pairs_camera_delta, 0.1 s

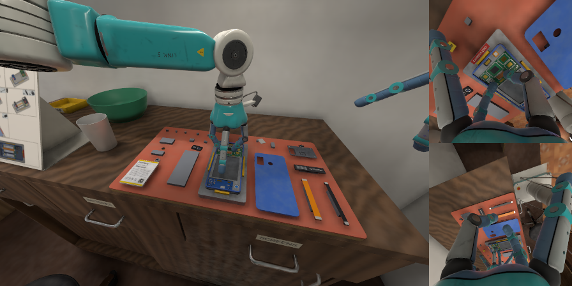R 275 -3 178, -1 79 61, -97 15 -21, 16, tips 0 -15 123, 96 0 109, 0 15 123, -96 0 109. L 36 10 384, 4 81 59, 98 9 -19, 19, tips 0 16 124, 96 0 109, 0 -16 124, -95 0 109. Base. Camera 291, 0 -80 -60

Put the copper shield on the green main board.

R: position x=+0 y=+0 z=+0 grip=-1 thumb thumb_x=+0 thumb_y=+0 thumb_z=+0 index index_x=+1 index_y=+0 index_z=+0 middle middle_x=+0 middle_y=+0 middle_z=+0 ring ring_x=-1 ring_y=+0 ring_z=+0 | L: position x=-1 y=-9 z=-7 grip=-1 thumb thumb_x=+0 thumb_y=+0 thumb_z=-1 index index_x=+0 index_y=+0 index_z=+0 middle middle_x=+0 middle_y=-1 middle_z=+0 ring ring_x=+0 ring_y=+0 ring_z=+0
